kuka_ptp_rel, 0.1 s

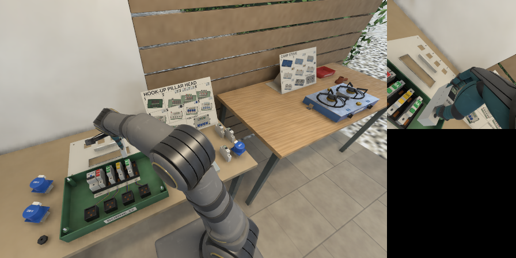R joints -36 22 -11 92 -21 35 41, 544 210 224, -1 0 -100, 100 0 -1, 39, tips 12 9 104, 17 61 105, 3 61 106. Torso joints 575. Base. Camera 14 125 730, 65 -30 -70, -43 -90 0

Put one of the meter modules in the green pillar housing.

PTP_REL {A1 -0.14, A2 0.03, A3 -0.07, A4 0.39, A5 -0.22, A6 -0.36, A7 0.34}
GRIP(25.0)
SET_torso({t1 -9.0})
